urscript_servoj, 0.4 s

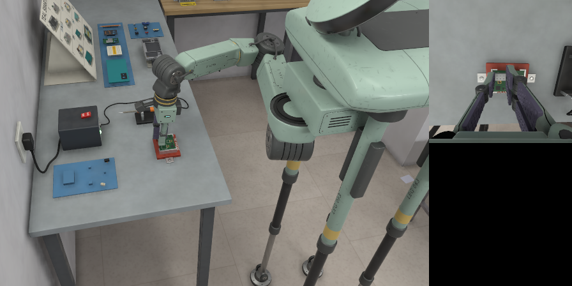R joints 104 97 -76 130 -81 92 25, 530 -234 66, 11 -5 -99, 2 -100 5, 19. Torso joints 592. Base. Camera 661 719 921, -23 -70 -67, -97 25 6
servoj([1.8210, 1.6923, -1.3241, 2.2639, -1.4092, 1.6066, 0.4448])
rq_move(215)
set_torso([0.592])
set_base([0.000, 0.000, 0.0000])

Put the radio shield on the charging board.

servoj([1.7903, 1.6932, -1.3751, 2.2062, -1.3559, 1.6490, 0.4390])
rq_move(254)
set_base([0.000, 0.000, -0.0001])
